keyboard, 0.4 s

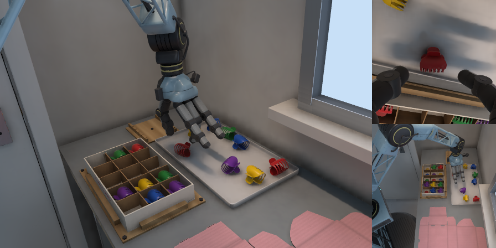R -50 447 823, 4 100 -6, 72 -7 -69, 69, tips 0 -48 176, 30 122 159, 0 45 178, -30 122 159. Base. Camera 527, -4 46 89, 100 8 0

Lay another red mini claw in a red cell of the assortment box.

> d1 f13 s1 x5 thumb 0 5 0 index 0 -1 1 middle 0 -4 0
